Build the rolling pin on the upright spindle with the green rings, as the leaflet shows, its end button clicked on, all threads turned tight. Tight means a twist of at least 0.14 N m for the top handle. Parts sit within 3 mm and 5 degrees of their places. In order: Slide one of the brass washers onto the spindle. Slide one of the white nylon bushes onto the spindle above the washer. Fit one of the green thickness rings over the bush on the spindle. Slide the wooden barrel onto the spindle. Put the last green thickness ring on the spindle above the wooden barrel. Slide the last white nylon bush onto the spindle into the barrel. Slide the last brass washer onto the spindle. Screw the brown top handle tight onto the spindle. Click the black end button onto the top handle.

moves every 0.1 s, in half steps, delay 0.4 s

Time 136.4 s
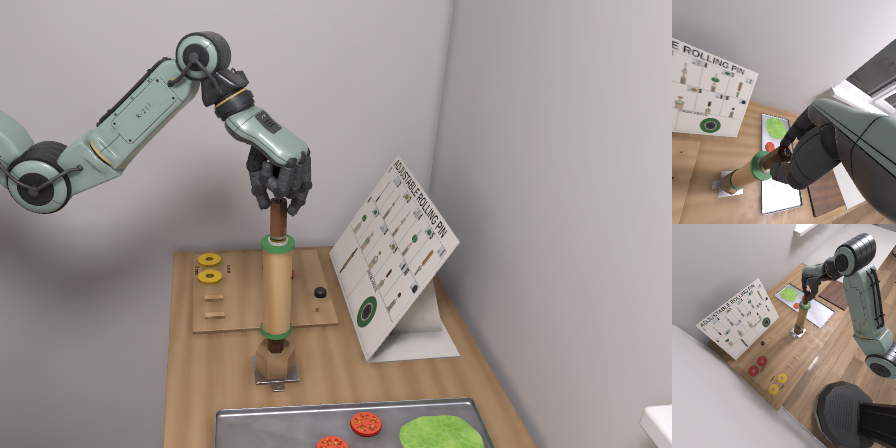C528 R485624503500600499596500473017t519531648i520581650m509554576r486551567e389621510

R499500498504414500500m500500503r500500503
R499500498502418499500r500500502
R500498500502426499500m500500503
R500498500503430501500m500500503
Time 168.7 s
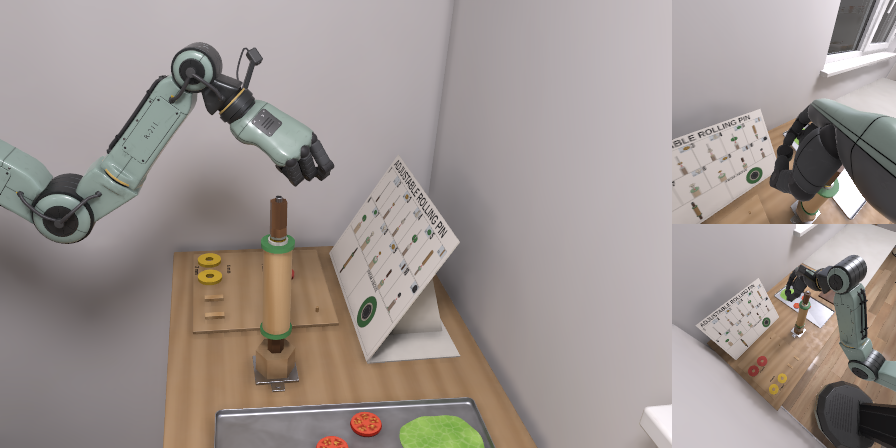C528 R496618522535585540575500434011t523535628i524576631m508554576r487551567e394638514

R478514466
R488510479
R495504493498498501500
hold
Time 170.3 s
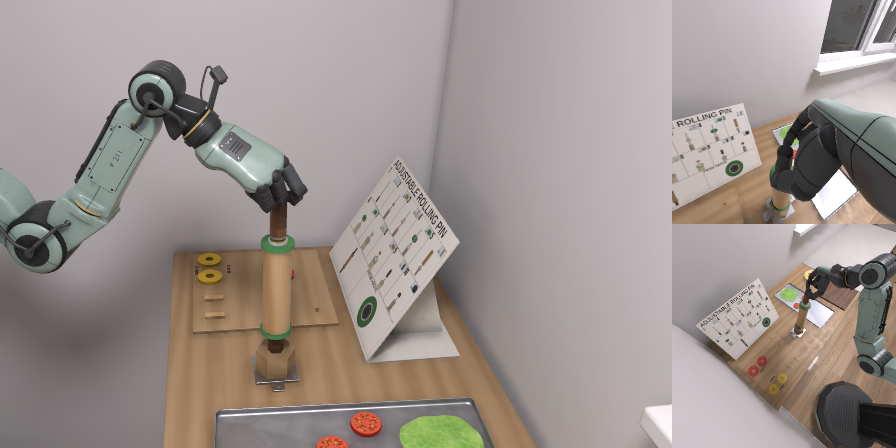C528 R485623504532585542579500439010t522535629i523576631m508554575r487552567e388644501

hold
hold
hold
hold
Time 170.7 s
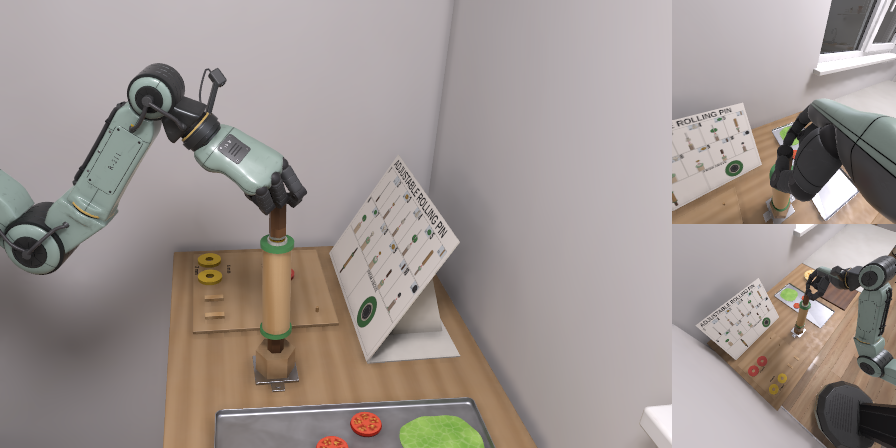C528 R485623504533585542579499439010t522535628i524576631m508554575r487552567e388645501

R503508501t500509497i502489495
R503502501t500507498i502490496
R503498501t500505498i502492496
R500494500i501493497
Rt500504499
Rt500503499i501494497
R500496500m500500501
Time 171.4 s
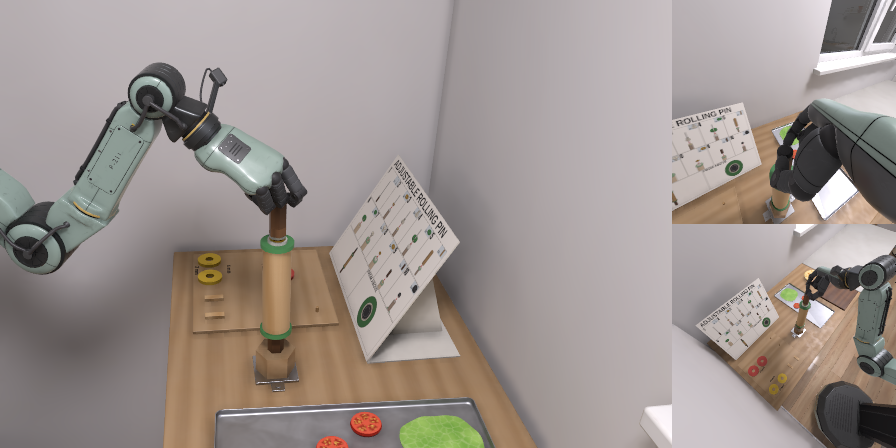C528 R485623504532585542579500439010t522535629i524575631m508554575r487552567e388645501

R500496500r500500501
Rt500502499i501495498m500500502
Rr500499502
Ri500496498m500500502
Rr500499502
Rt500501499i500497498m500499503r500499502
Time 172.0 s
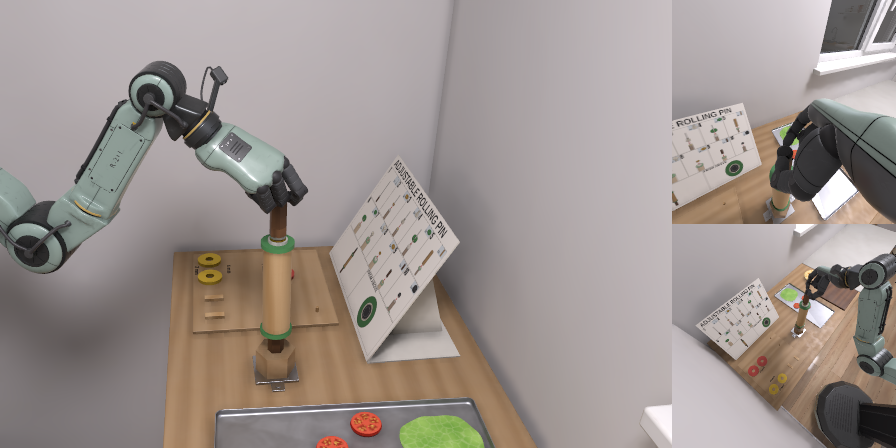C528 R486623504532585542579500439011t522535629i524575631m508554576r487552568e388644501

Rm500499503r500499502
Rr500499502
Rm500500502
hold
hold
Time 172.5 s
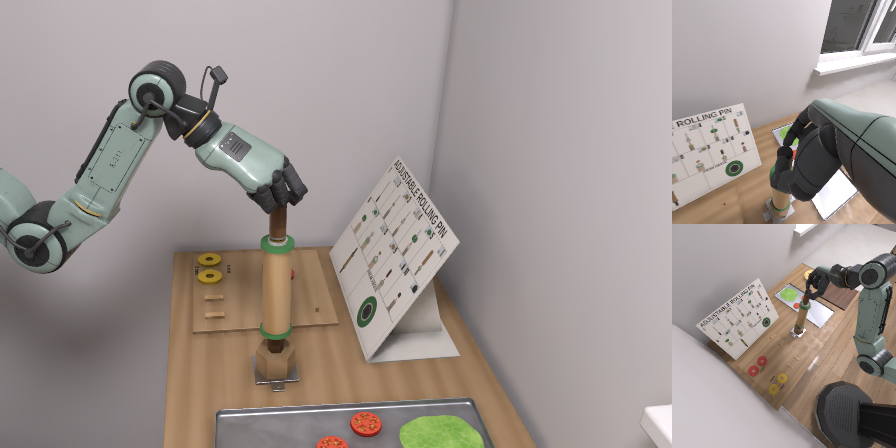C528 R486623504532585542579500439010t522535629i524575631m508553579r487550571e388644501

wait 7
Ri500497499
R500496500i500499500
Rt500499500i500501500
R498494501
R497484497t500498500
R495472491502500499500t500499500i500502500m500500502r500500502
R486470482507500495500t500497500i499504500m500500503r500499503
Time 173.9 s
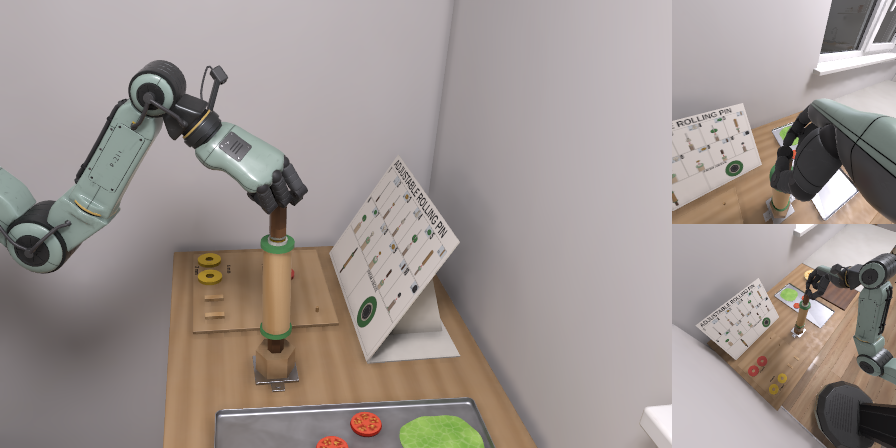C528 R486622504532585542579500439010t522535629i524575631m508553582r487549572e388644501

R477470473512500491500t500494501i499507500m500500505r500499505
R468472461518500486500t500491500i499509500m500500505r500499505
R462472451521500483500t500491502i499509500
R462476451521500483500t500495500m500500502r500500502
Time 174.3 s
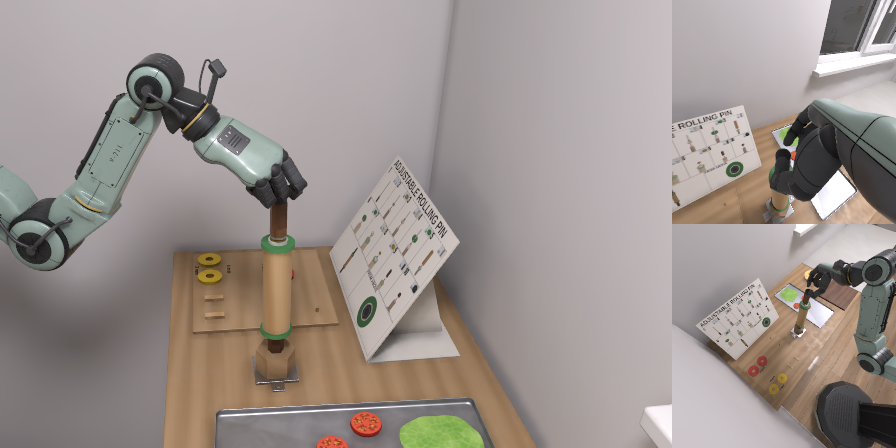C528 R485619503533585542579500439012t522533629i524576631m508553582r487549573e390642500

R466478457520500486500m500500501r500500501
R475484469515500490500t500500499
R483488479510498492500t500500499i500501500
R492494490505498496500
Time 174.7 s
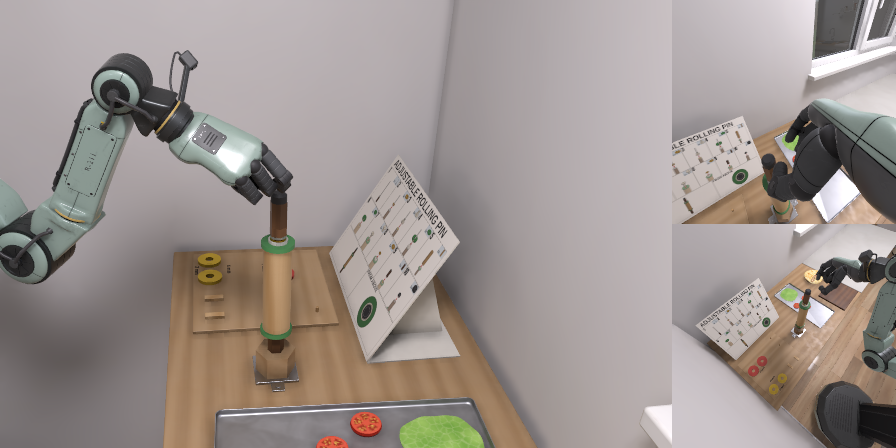C528 R479612495541575552579500438026t522525629i522586631m508553588r487548578e386645491

R499500496502500499500
hold
hold
Rm500500501
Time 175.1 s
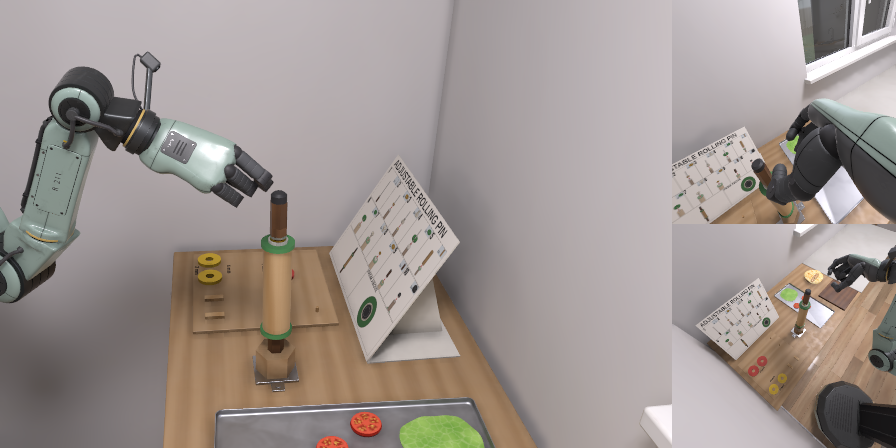C528 R473608488547565560579500439029t522523629i522589631m508553589r487548579e381649484

hold
hold
hold
hold
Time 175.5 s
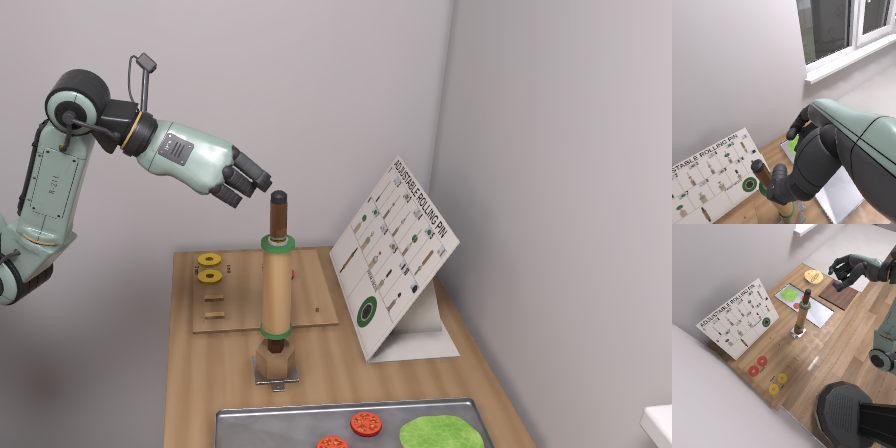C528 R473608488547564560579500439029t522523629i522590631m508553589r487548579e380649484

hold
hold
hold
hold
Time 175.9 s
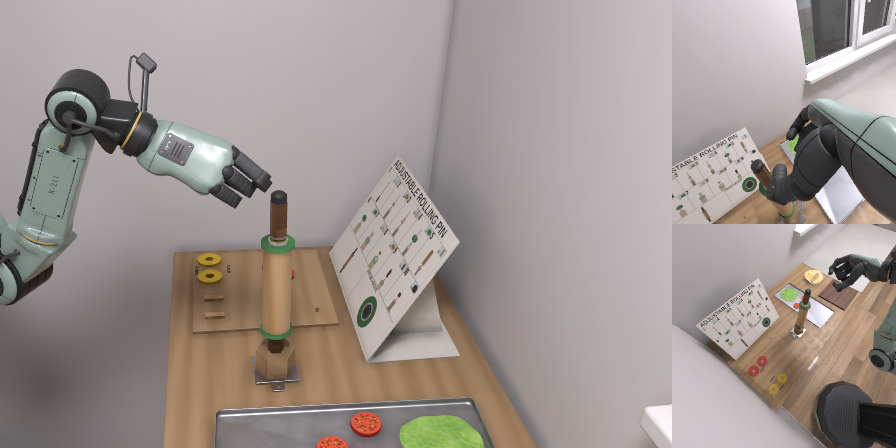C528 R473608488547564560579500439029t522523629i522590631m508553590r487548579e380649484

hold
hold
hold
hold
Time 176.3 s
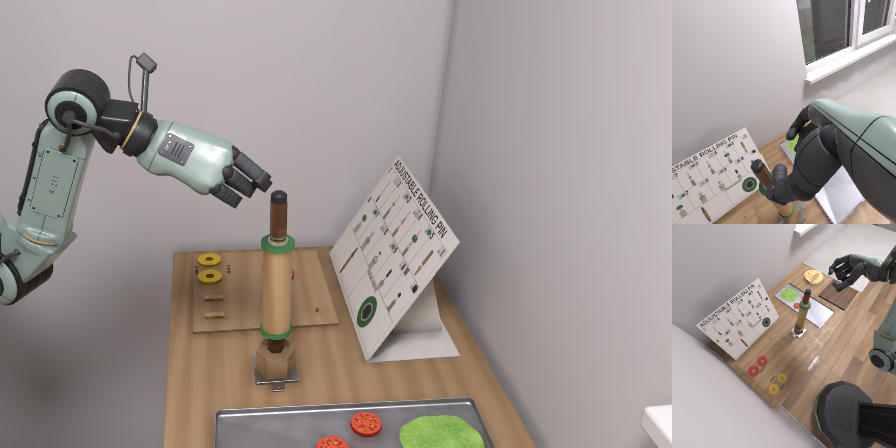C528 R473608488547564560579500439029t522523629i522590631m508553590r487548579e380649484

done
